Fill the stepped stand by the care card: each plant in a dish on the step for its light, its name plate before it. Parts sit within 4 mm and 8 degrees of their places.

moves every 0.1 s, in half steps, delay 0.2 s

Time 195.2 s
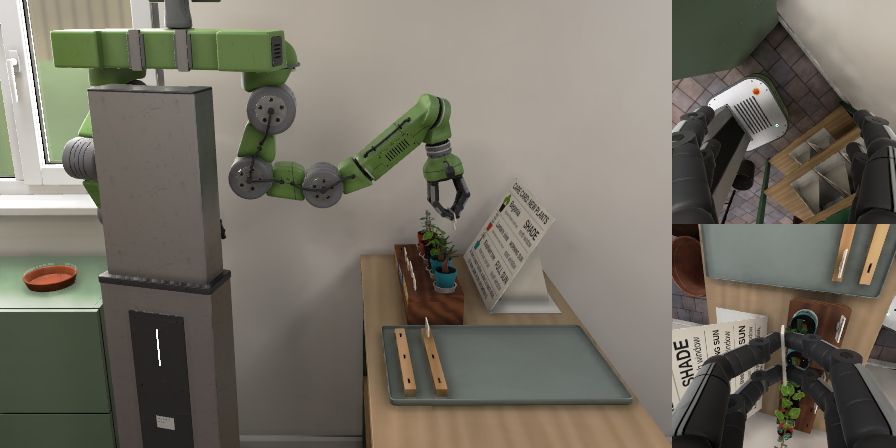C518 R569623659524597502404524488000t519493645i518506646m482507646r482494646e491605651 L398669735500600500571500570126t518574647i518426647m482426647r482574647e365626668

R466500608506504499500
R464508607507504501500
R466514605506502502500
R466520605506502502500e494508531
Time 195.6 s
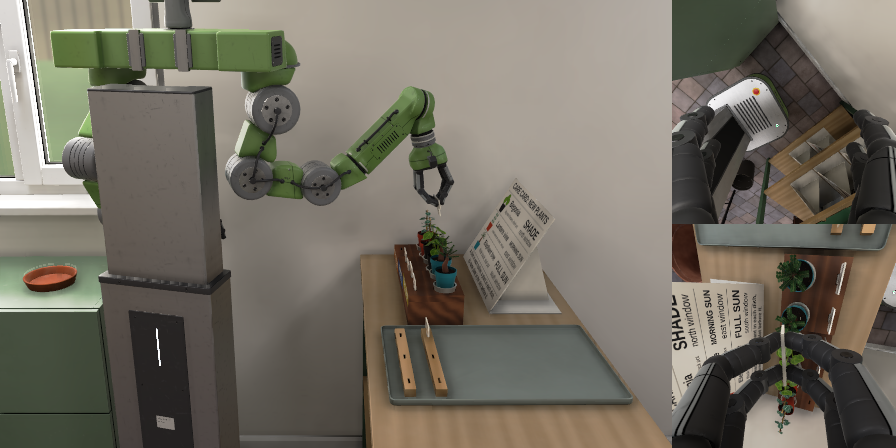C518 R563623682524597504403525492000t519493645i518506646m482507646r482494646e488606658 L398669735500600500571500570126t518574647i518426647m482426647r482574647e365626668

R466524605506502502500e492506529
R465528602506504502500e494506531
R468534602e497506533
R471538602504502501500e502512537
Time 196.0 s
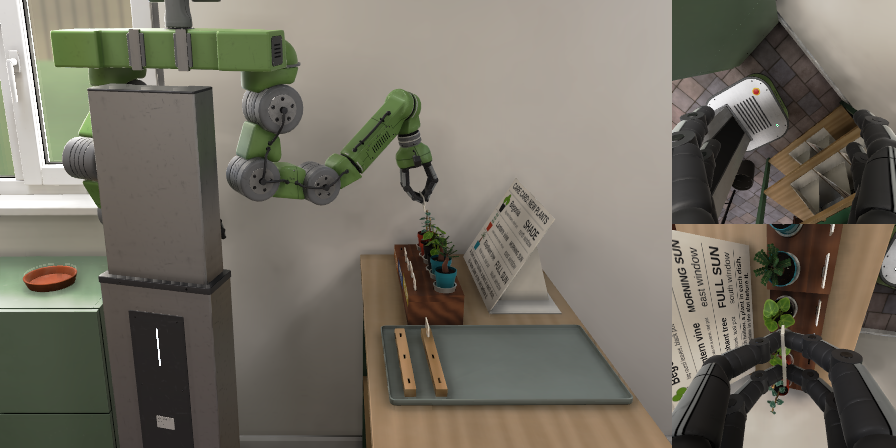C518 R556628704523597506403523495000t519493645i518506646m482507646r482494646e487608664 L398669735500600500571500570126t518574647i518426647m482426647r482574647e365626668

R474542601506504502500
R476544598
R482548598503502502500
R486554596503502502500
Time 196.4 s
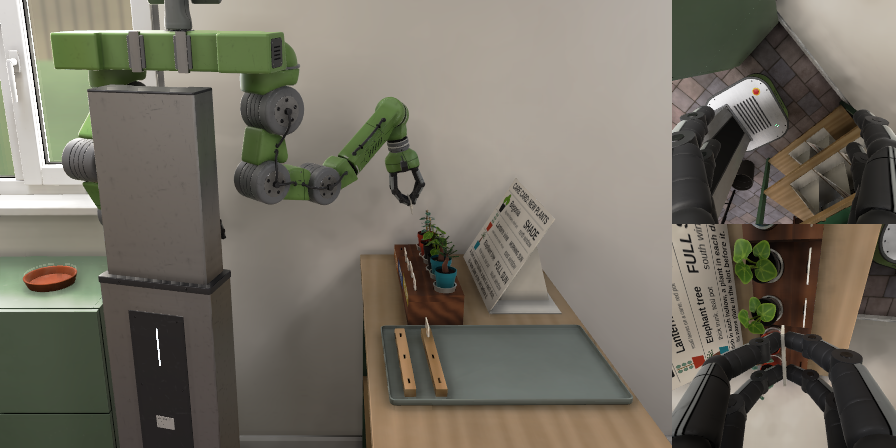C518 R552636723522597508402522498000t519493645i518506646m482507646r482494646e488610670 L398669735500600500571500570126t518574647i518426647m482426647r482574647e365627668

R490556594503504502500
R495560590502504504500
R503566586499502504500
R510570581499502504500
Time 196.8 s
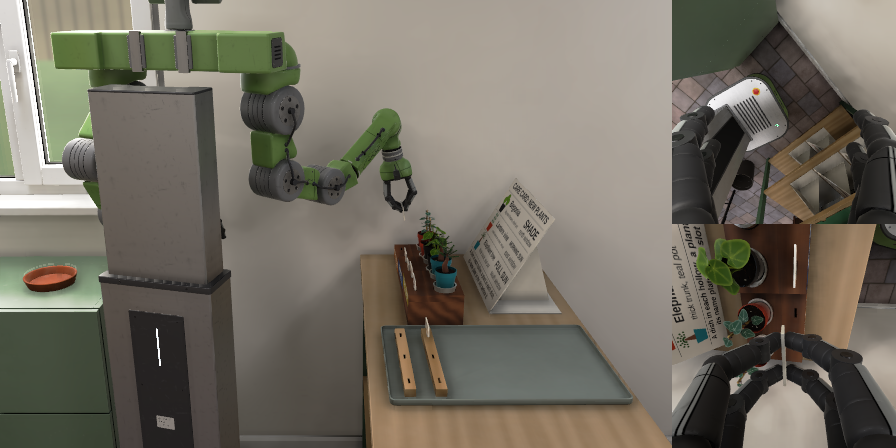C518 R549647743519598507402519500000t519493645i518506646m482507646r482494646e491613681 L398669735500600500571500570126t518574647i518426647m482426647r482574647e365627668

R512570568496502505500
R514566550496502505500
R511558531496502505500
R508548516498502503500
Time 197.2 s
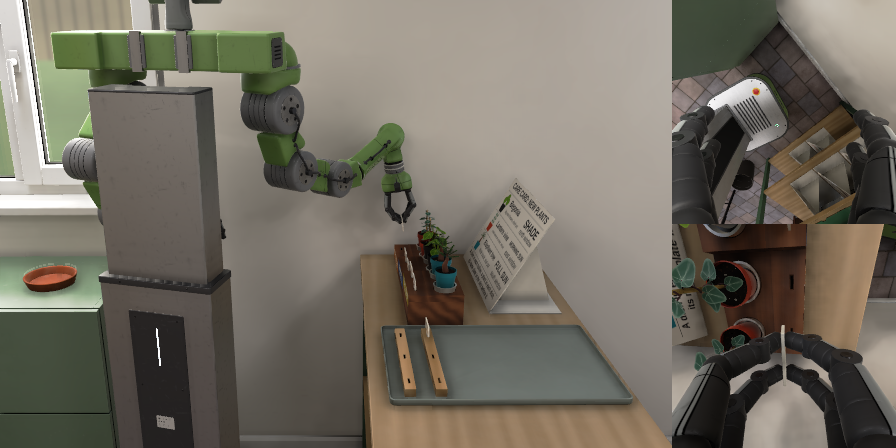C518 R551662759515599503401515501000t519493645i518506646m482507646r482494646e496612694 L398669735500600500571500570126t518574647i518426647m482426647r482574647e365627668

R506534505499500502500
R503520500
R501508498500500500500
R500502497
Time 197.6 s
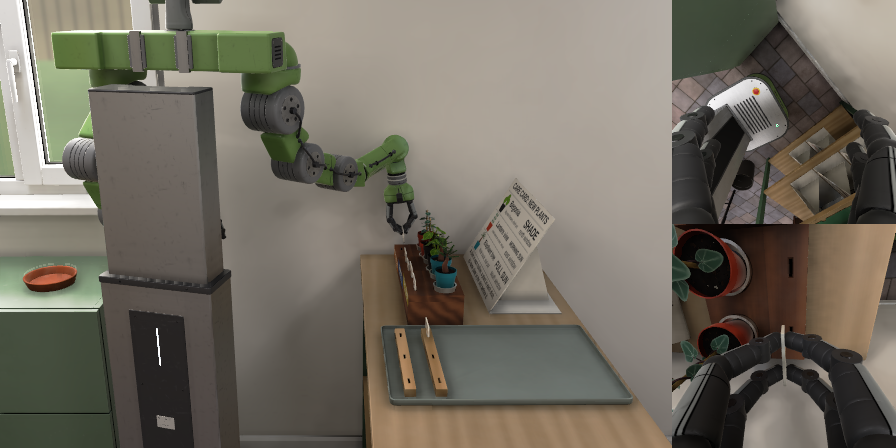C518 R552672763512599500401512501000t519493645i518506646m482507646r482494646e500610700 L398669735500600500571500570126t518574647i518426647m482426647r482574647e365627668

hold
hold
hold
hold
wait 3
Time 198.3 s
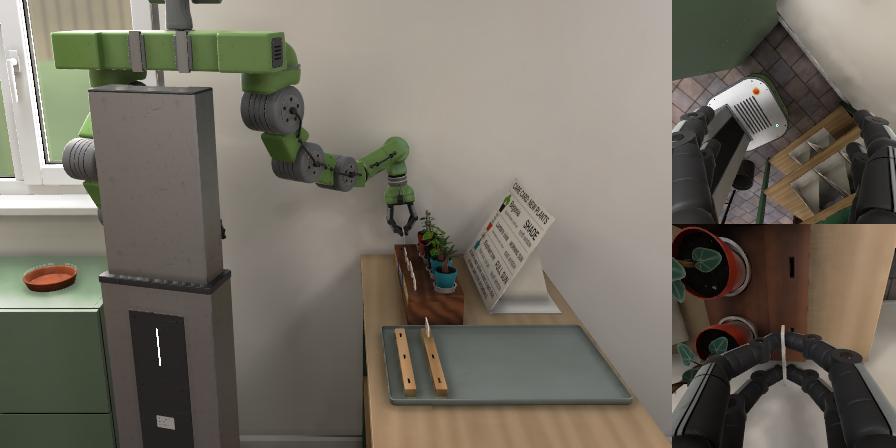C518 R552672763512599500401512501000t519493645i518506646m482507646r482494646e500610700 L398669735500600500571500570126t518574647i518426647m482426647r482574647e365627668

R491506498
R484514498502500501500
R485520496
R492522497
R500522500
R503520500
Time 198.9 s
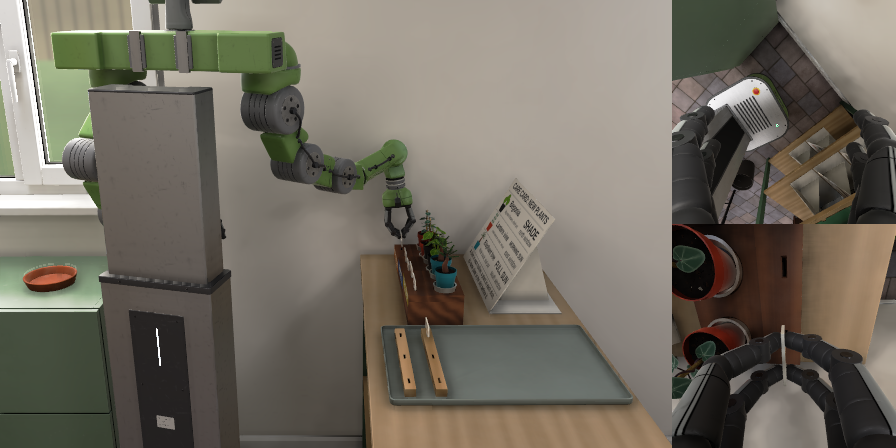C518 R550675762512599500401512501000t519493645i518506646m482507646r482494646e499611699 L398669735500600500571500570126t518574647i518426647m482426647r482574647e365627668

R504516498
R502512497
R501504498
hold
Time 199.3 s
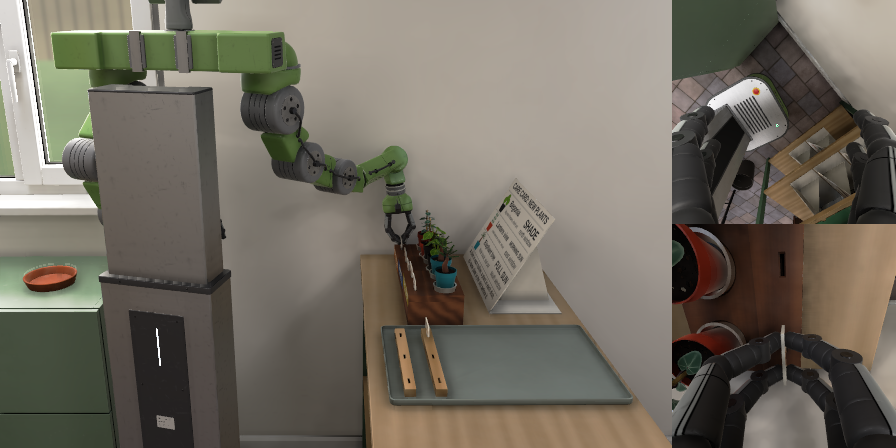C518 R551680762512599500401512501000t519493645i518506646m482507646r482494646e499612699 L398669735500600500571500570126t518574647i518426647m482426647r482574647e365627668

hold
R497500498t500507497i500489495m500488495r500511495
Rt500501500i500499500m500499500r500501500
R497500498t500499500i500501500m500501500r500499500
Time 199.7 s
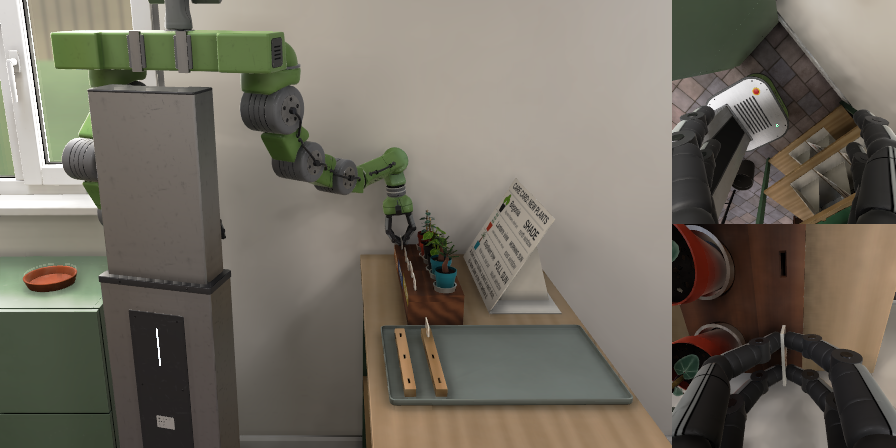C518 R551680762512599500401512502000t519493646i518507646m482507646r482494646e499612699 L398669735500600500571500570126t518574647i518426647m482426647r482574647e365627668

Rt500499500i500501500m500502500r500499500
Rt500498499i500502499m500502499r500498499
R498496499t500497499i500502499m500502499r500498499
R496484499i500503500m500502500r500497500
R493464499t500499500m500503500
